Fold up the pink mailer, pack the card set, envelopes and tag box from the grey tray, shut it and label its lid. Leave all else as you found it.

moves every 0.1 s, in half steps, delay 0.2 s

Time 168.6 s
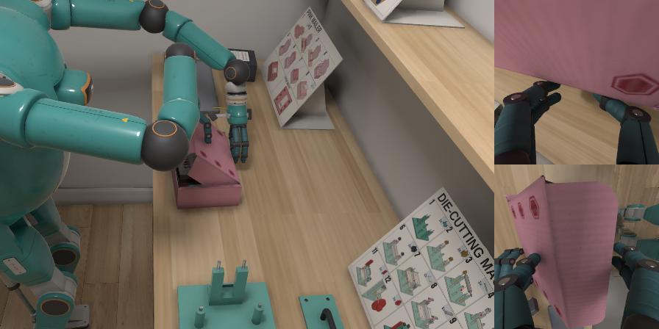C538 R482687507508600502403509478109t500436645i512562647m488561647e479636432 L518713531509591460480541589047t500533645i512468647m488469647e450641592

R525526505504500485500
R528522505503500486500
R532520504502500489500t500502501i500499500
R535512508502500489500m500499500
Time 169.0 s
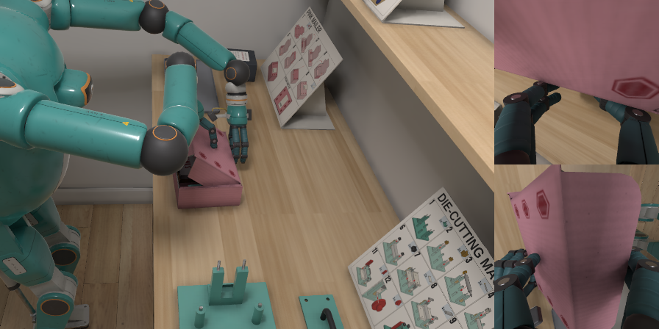C538 R487692508515599504404516478110t500436645i512563647m488563647e479638432 L518713531509591460480541589047t500533645i512468647m488469647e450642591

R535504508503500486500t500502501i500498500
R532494507505500479500t500501500
R529488507506500474500
R526486506508500473500t500499499i500498500
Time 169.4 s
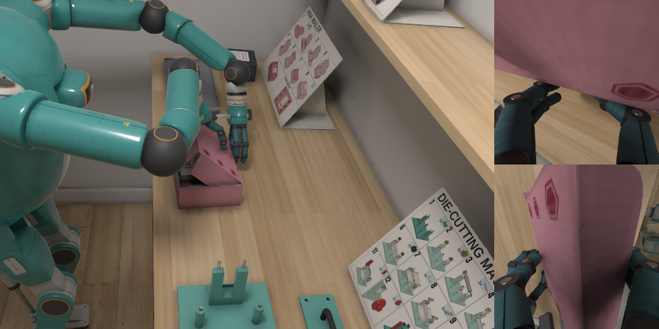C538 R494694510525597505406525478109t500437646i512563646m488563646e479639432 L518713531509591460479541589047t500533645i512468647m488469647e450642591

R522486504506500474500m500498500
R517488503505500475500t500499500
R512490504504500481500
R497502499499500503500m500498501
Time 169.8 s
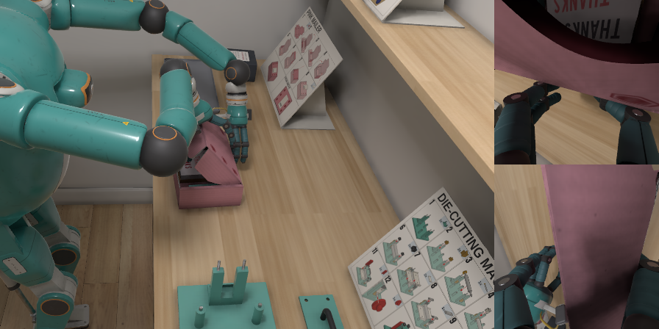C538 R499690511543590510413544480108t500437645i512562646m488563646e479638431 L518713531510591460479541589047t500533645i512468647m488469647e450642591

R479512495494500526500
R468514493492500537500i500499501
R464510493492500537500
R454498490494500531500
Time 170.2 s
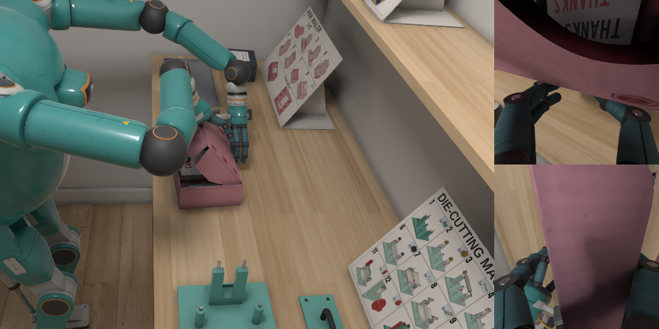C538 R497691510537592508410538479108t500436646i512561646m488562647e479638431 L518713531509591460479541589047t500533645i512469647m488469647e450642591

R446484489494500523500
R449468489497500517500i500501500
R461454493498500511500t500504501m500501500
R483440497497500507500
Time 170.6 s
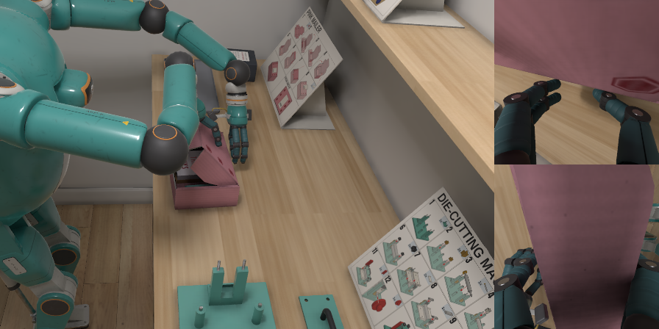C538 R487689508518598504404518478110t500434645i512561647m488561647e479638431 L518713531509591460480541589047t500533645i512469647m488469647e450642591

R501434502
R507456503
R504486499t500500499 L500500500
hold
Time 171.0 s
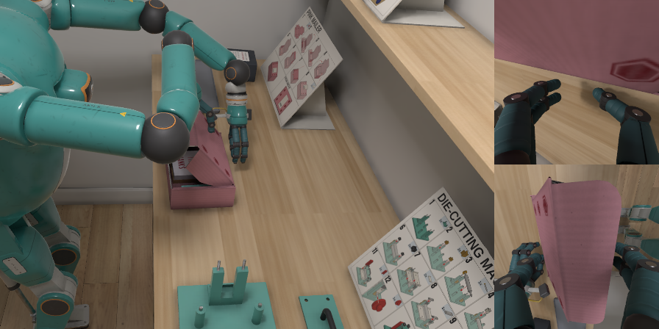C538 R484678507514599503404515478108t500437646i512562647m488561647e479631432 L518713531509591460480541589047t500533645i512469647m488469647e450642591

R500500500t500499500
R500498500t500504501i500497500m500497500
R500488500499500506500t500512501i500489500m500489500 L497500499499502503500
R500478500498500511500t500512500i500489500m500489500 L496500498
R498472501498500511500i500489500m500489500 L495500496499500503500
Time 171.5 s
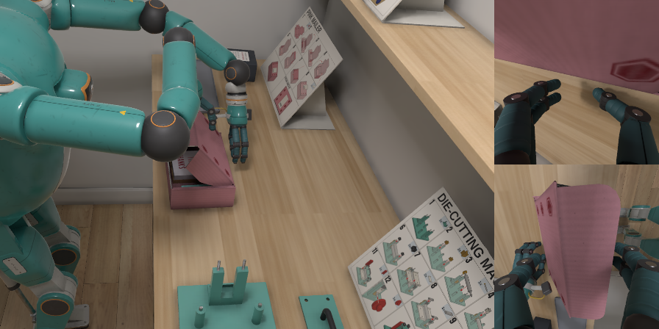C538 R484676507514599503404514478106t500438646i512561647m488561647e479630432 L518713531509591460480541589047t500533645i512469647m488469647e450642591

R498472501498502511500t500504500i500496500m500496500 L493500497499500503500
R499476503497502514500t500504500i500496500m500496500e500478510 L493500497499502503500
R501482504496500515500t500497500e499474513 L495502496499502503500
R505490511496500515500t500505500i500490499m500490499e500480517 L495502496499500503500
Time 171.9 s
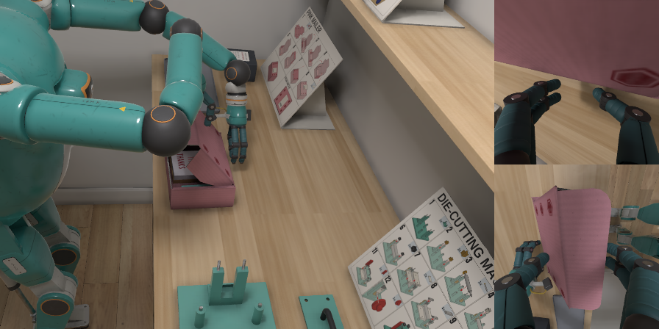C538 R484671507506600502403506478083t500449646i512549647m488549647e479628434 L516713530507591460479541589047t500533645i512469647m488469647e450642591

R509500516497500517500t500500499i500500499m500500499e502490523 L493500497499500503500
R512506521497502517500t500510500i500494500m500494500 L493500497499502503500
R510514522496502515500t500500499i500503500m500503500 L495500496499502503500
R502524513497500509500t500499500
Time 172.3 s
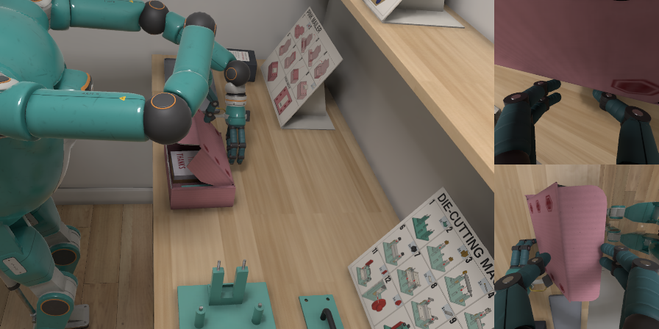C538 R484668510494600499403494479074t500452646i512543646m488543646e479624437 L515713530505591460479541589047t500533645i512469647m488469647e450642591

R492536503499500503500
R485540496m500502500
R479540495501500497500m500502500 L500500500
R477538494503500491500
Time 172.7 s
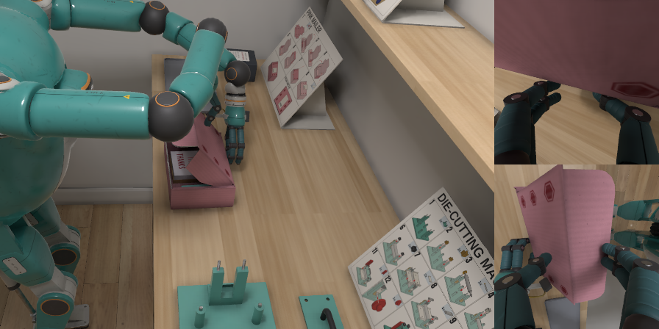C538 R485672512486599497403486479075t500453645i512545646m488545646e480627442 L514713529503591459479540589047t500533645i512469647m488469647e450642590

R478538496505500482500m500501501
R479540495506500477500i500500501m500500501
R481540496505500472500m500499500
R494530499505500475500
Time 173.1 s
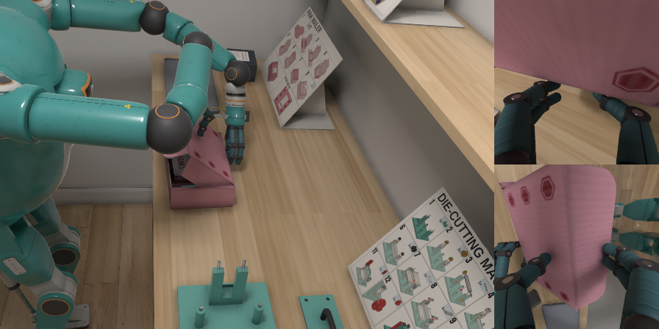C538 R480682511493600499402493479077t500453646i512547646m488547646e480631438 L514713529503591459479540589047t500533645i512469647m488469647e450642590

R510522500505500482500
R519518504502500489500i500499500
R522516504501500494500m500498500
R525514505i500498500
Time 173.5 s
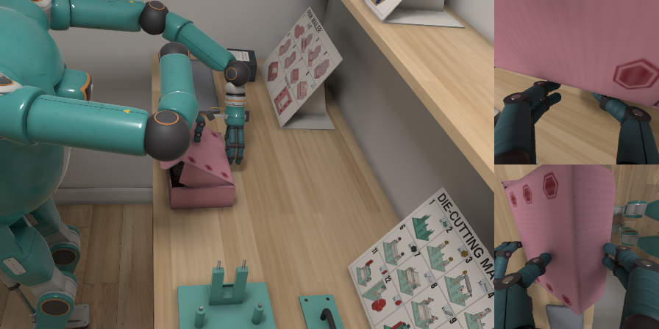C538 R479688511511599502403511479078t500453646i512547647m488547646e479633435 L514713529504591459479541589047t500533645i512469647m488469647e450642590

R525514505499500503500m500497500
R526512506499500506500i500497500
R525510505500500507500i500499500m500498500
R517506503t500504500i500496500m500495500
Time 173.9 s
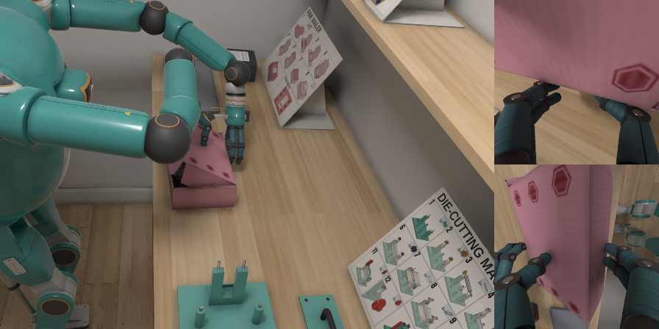C538 R483691512512599503403513479079t500453646i512548647m488548646e480635436 L515713529504591459479540589047t500533645i512468647m488469647e450642590

Rt500506500i500495500
Rt500505500
Ri500494500m500493500
Li500499500
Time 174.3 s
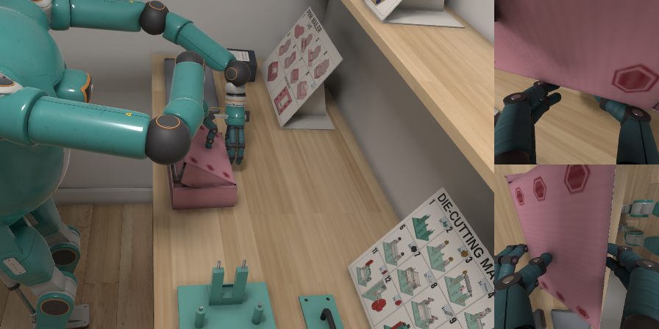C538 R487693513508600502403508479078t500454646i512549647m488549646e480636437 L515713529504591459479540589047t500533645i512468647m488469647e450642590

hold
Ri500496500m500495500
hold
R500504500499500498500t500501500i500497500m500496500e501492502
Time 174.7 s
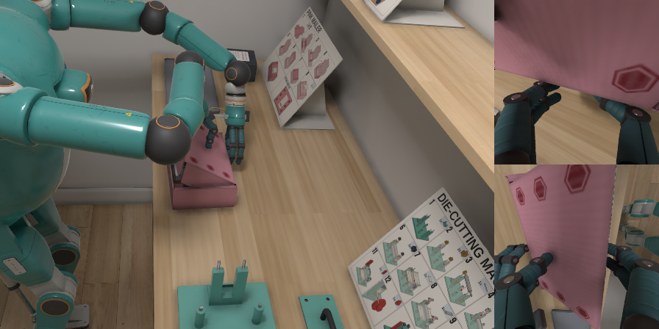C538 R487693513508600502403509479076t500455646i512548646m488548646e480636437 L515713529504591459479540589047t500533645i512468647m488469647e450642590

R494510499500500490500i500498500m500497500
R491518497503500483500t500499500i500499500m500498500
R488520496503500486500
R486518497t500499500m500499500 L502496499500500500500
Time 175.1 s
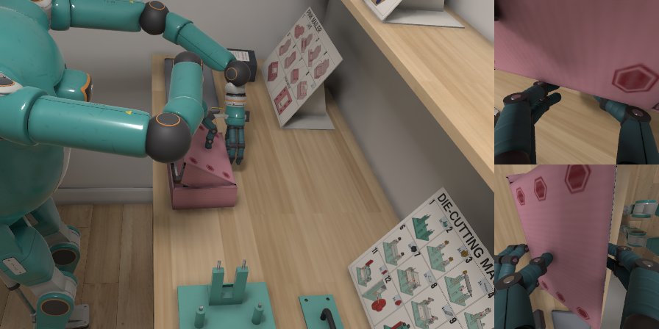C538 R487694513512599502403512479076t500455645i512548646m488547646e480635437 L515713529504591459479540589047t500533645i512468647m488469647e450642590

R486516497499500506500t500501500 L511484502
R485516496497500514500t500505500m500497500 L523472506499498498500
R485514496495500525500t500509500i500496500m500495500 L524466513497492495500
R485518496493500532500i500495500m500494500 L518464519493484490500
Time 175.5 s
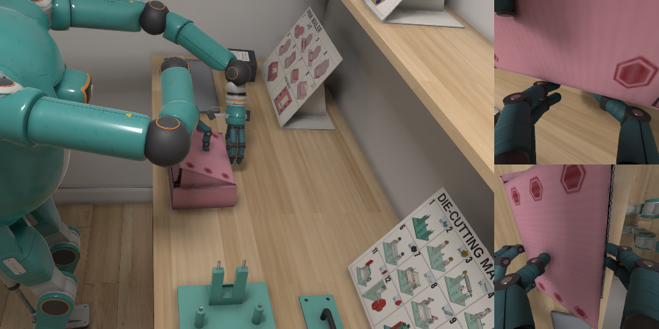C538 R484697512517599504404517480082t500450645i512549646m488549646e480637436 L515712529504591459479541589047t500533645i512468647m488469647e451642590

R490518500494500531500t500509500i500495500 L514458524491476487500e479472551
R492518498495500528500t500508500 L510456529489472484500i500501500e471468559
R494512499t500504500 L508458529487470482500
R497504499497500507500t500495500i500503500m500503500 L508458529487470482500
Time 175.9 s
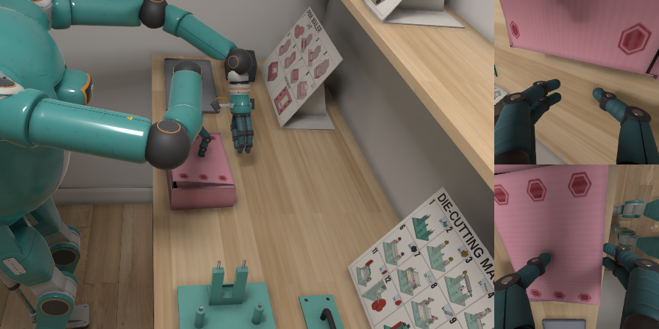C538 R482699512499600500402499479074t500454645i512545646m488545646e480639437 L520704533514589456472546584048t500533645i512468647m488469647e448638595

Rt500494500 L507462527489472484500
Rt500493500 L505476518493484490500
Rt500494501m500502501
Rt500494501 L502502499
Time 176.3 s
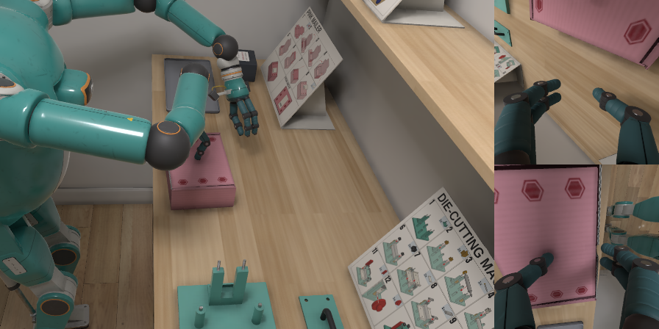C538 R481701511492600498402492480072t500456645i512545646m488544646e479640438 L522695539536582455461557572047t500533645i512469647m488469647e441632607

R502500499500500500500t500493501 L502500499500500500500
L501500502
hold
hold
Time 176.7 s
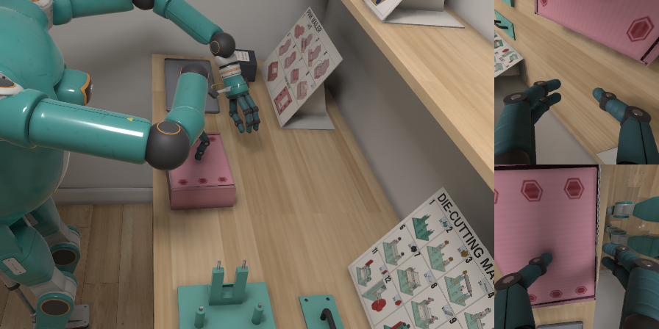C538 R481700511493600498402493480076t500453646i512546646m488547647e479640438 L522694540538581455461558571047t500533645i512469647m488469647e441632608

hold
R500506500499500503500t500498500 L502494503498494497500
R501508502499500506500t500499500 L503488508495490493500
L503490508497492495500
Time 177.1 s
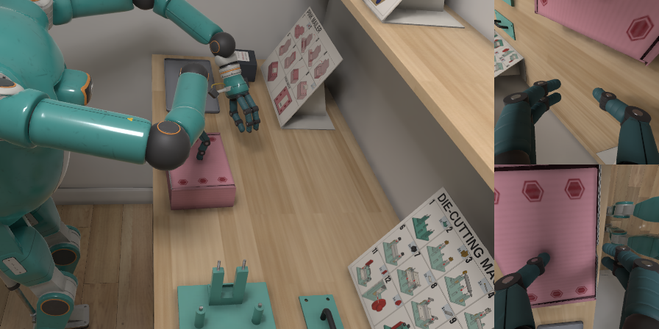C538 R481700511493600499402493480079t500450646i512546646m488546647e479640438 L523694540538581455460559571047t500533645i512469647m488469647e440632608

R498510501t500499500
hold
hold
Rt500500499 L500498500
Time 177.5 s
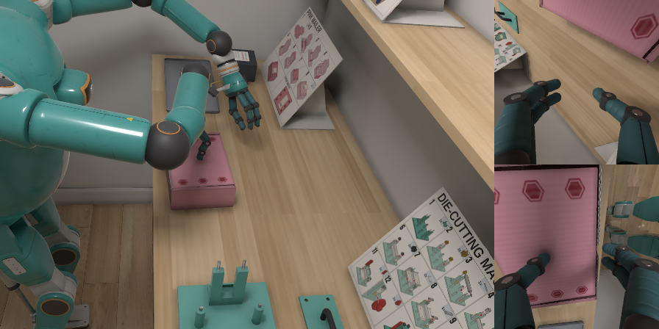C538 R481700511492600499402492480078t500451646i512546646m488546647e479640438 L523692541543579455459561568047t500533645i512469647m488469647e439630610

Rt500501500
R498502501t500508500i500495500m500492499 L493498525499494498500t500495500i500505500m500505500
R497488499t500506501m500491500 L478496564495486493500
R499476498i500495500m500495500 L467494593493480490500t500495500i500505500m500505500
R505470497500498500500t500505500i500495500m500496500 L463492601493480490500t500495500i500504500m500504500e425482567
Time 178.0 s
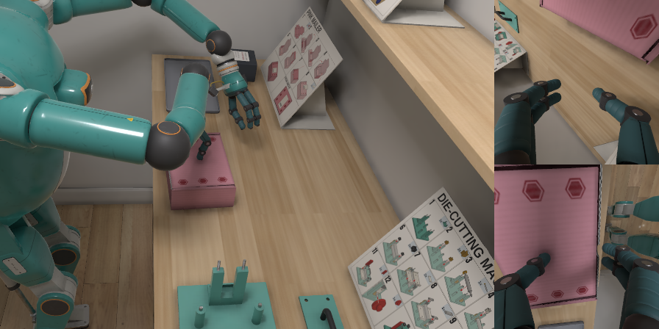C538 R482700511492600499402492480076t500452645i512545646m488545647e479640438 L522692543544578456458561567045t500532645i512470647m488469647e438630612

R515474487i500495500 L462494599493480490500t500495499i500504499m500504499e422482559
R525480476501500497500t500501500i500499500m500499500 L463496598493478490500t500498500i500502500m500502500e420488553
R531482471t500505500i500496500m500495500 L466496599493478490500t500495499i500504499m500504499e420490546
R533484470499500496500t500502500i500499500m500499500 L465498600492480491500t500501500i500499500m500499500e422490539
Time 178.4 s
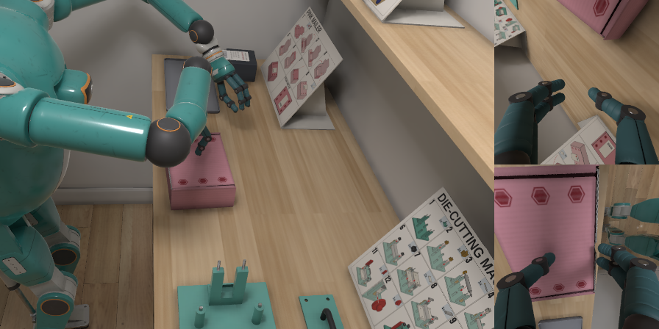C538 R483695510492600498403491479062t500460645i512539646m488538647e480638437 L515690564556572460453568557033t500525645i512475646m488475647e422627626

R534484469501500494500t500504500i500496500m500497500 L465496600492480491500i500499500m500499500
R534484469501498494500t500499500i500501500m500502500 L463496598493480490500t500502501
R533484467501498494500t500499500i500501500 L463496598493478490500
R534484469501500494500t500499500i500501500 L465500597493478490500
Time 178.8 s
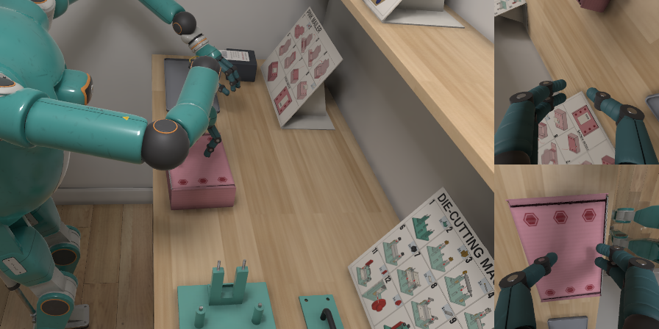C538 R490691504495600499402495479057t500462645i512536646m488536647e479635431 L508689585567566465450574545031t500524645i512476646m488476646e405625635

R534486469501500494500m500501500 L466502599493478490500
R534486469501500494500 L466504599493480490500
R531486471501500494500 L469504589494482492500
R523490477 L477504569495484493500
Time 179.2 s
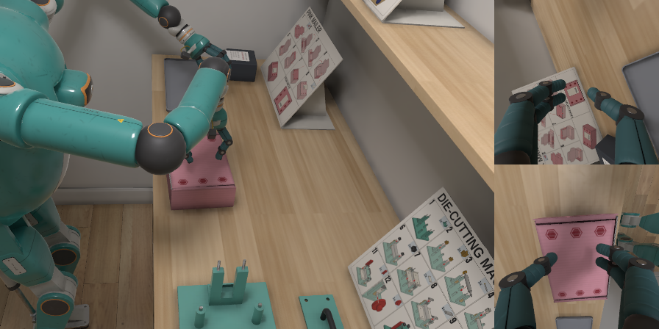C538 R497688497499600500402499478058t500462645i512537646m488537647e478633425 L500688607577559474450580533032t500525646i512476646m488476646e390622638

R517492483501500497500e497498492 L482504554497488495500e471508503
R517494486501500497500e496490491 L483506549497490495500e469520504
R516492484 L481506550497490495500e469524507
R516492484501500497500e498492494 L482506551497490495500e467530506
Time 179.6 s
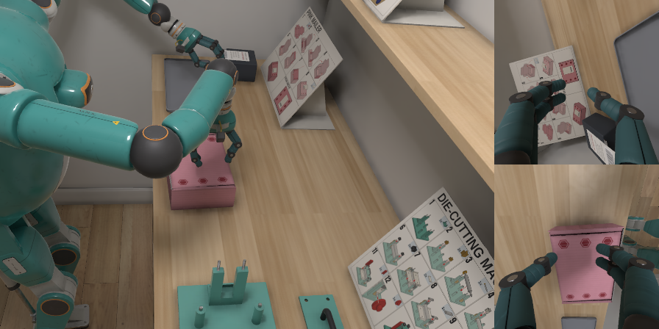C538 R503685492502600500402502478058t500462645i512537646m488537647e477632421 L495689622583553482451584524032t500525646i512476646m488476646e381622639

R517494483501500497500 L482508551497490495500e465532505
R517496483501500497500 L482510551495490496500e466534504
R521488481 L481502557495488493500e465532502
R524488478501498497500 L475506569494486492500e460542501
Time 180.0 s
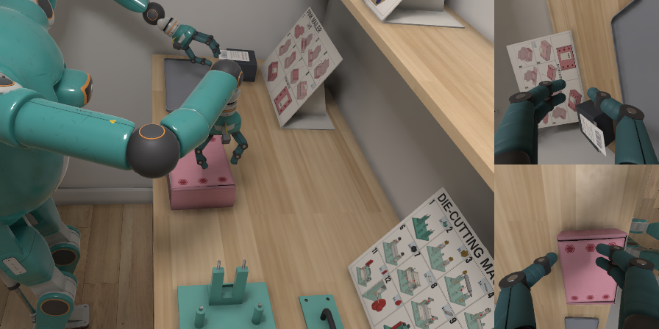C538 R506684488504600501402504478058t500462645i512537646m488537647e476630419 L491691633585550487452586518032t500525646i512476646m488476646e374628640

R526486475501500494500 L471508581494482492500
R531486471501500494500 L466510592493480490500
R533484470501500494500 L465508597495478489500
R534486469501500494500 L463512601493478490500
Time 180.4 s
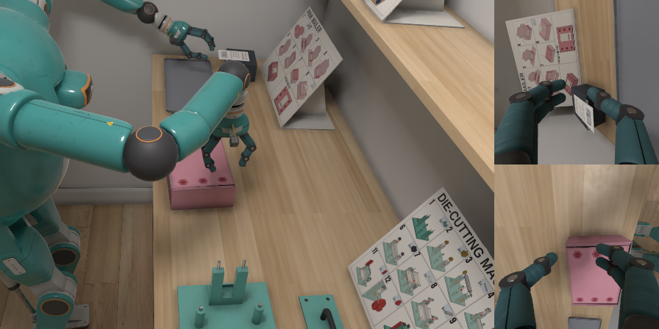C538 R512681484507600501403507478058t500462645i512537646m488537647e475629416 L486692647589546494455589509032t500525646i512476646m488476646e366636641

R533486470501500494500 L469508592493480490500
R521492481 L478508556495486493500
L494502519
hold
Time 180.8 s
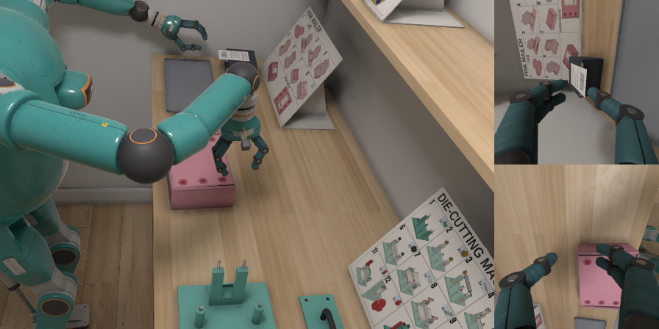C538 R519678477511599503403511478058t500462645i512537646m488537647e474627413 L479693668592539506461592498032t500525646i512476646m488476646e358650639

L502500499
hold
hold
L522524504502500492500
L547548509503500486500
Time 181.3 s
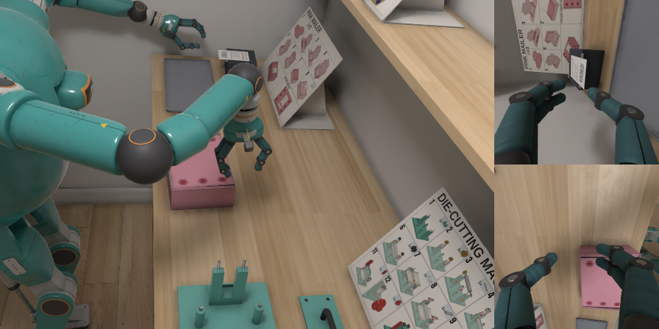C538 R520678476511599503403511478058t500462645i512537646m488537647e474627412 L478693671592538508463593497032t500525646i512476646m488476646e358652638

L558560506500500486500
L557550505501500487500
L550534502502500492500
L543516502
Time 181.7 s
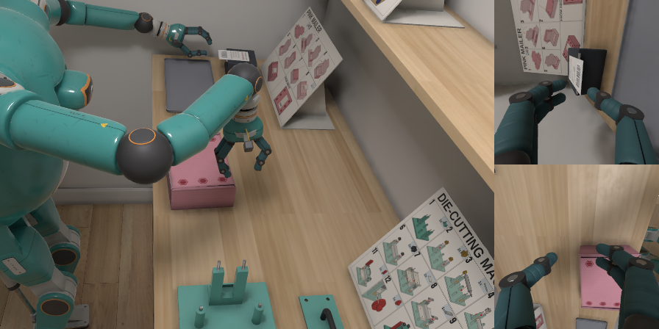C538 R520678477511599502403511478058t500462645i512537646m488537647e474627412 L486701672595530508470595497032t500525646i512476646m488476646e365668635

L537506504
L529504504
L517500503
hold
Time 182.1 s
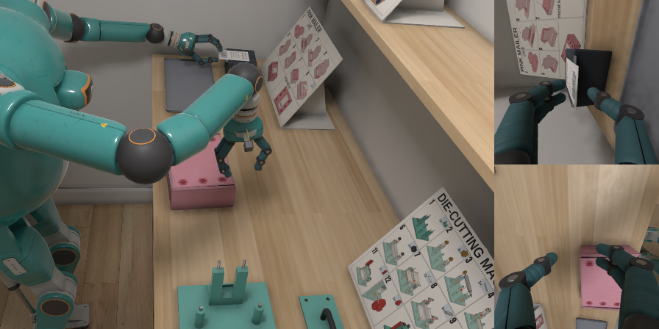C538 R520677476511599502403511478058t500462645i512537646m488537647e474627412 L496706673596526508474597498032t500525646i512476646m488476646e377677630

L500500500
hold
Lt500495500i500503501m500503501
Li500504501m500504501
Lt500495500i500505500m500505500
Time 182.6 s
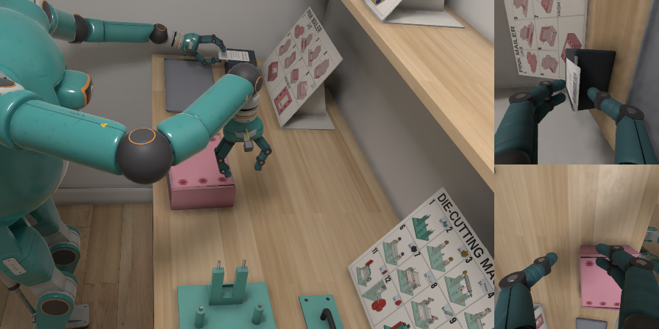C538 R520678476511599502403511478058t500462645i512537646m488537647e474627412 L498706673596526508474596498032t500525646i512476646m488476646e379677630

Lt500495500i500506500m500506500
Lt500495500i500506500m500506500
Lt500495500i500505500m500506500
Lt500495500i500506500m500506500
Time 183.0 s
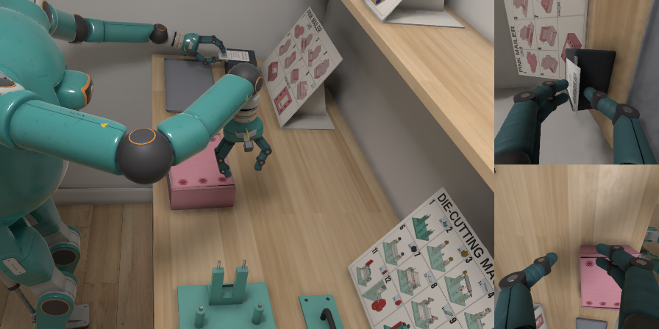C538 R520678476511599502403511478058t500462645i512537646m488537647e474627412 L498706673596526508474596498021t500519646i512481647m488481647e379677630

Lt500495500i500506500m500506500
Lt500495500i500506500m500506500
Lt500495500i500506500m500506500
Lt500495500i500506500m500506500
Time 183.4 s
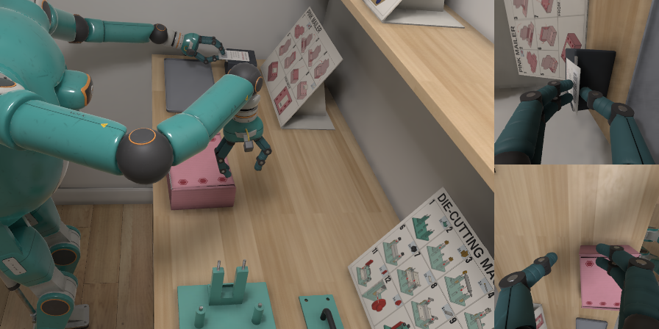C538 R520678476511599502403511478058t500462645i512537646m488537647e474627412 L498706673596526508474596498007t500513646i512488647m488488647e379677630

Lt500497499i500503499m500503499
Lt500490495i500508496m500509496
Lt500482490i500514492m500514492
L499500498t500479488i500517491m500517491
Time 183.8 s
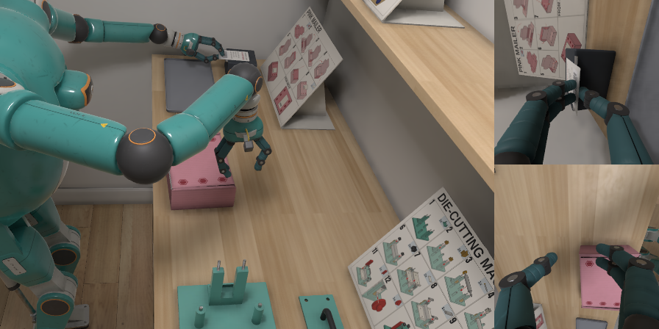C538 R520678476511599502403511478058t500462645i512537646m488537647e474627412 L498706673596526508474596498000t500509646i512492648m488492648e379677630

L492490498
L484478499m500517492
L473464499e465466517
L467454498m500517491e458460520
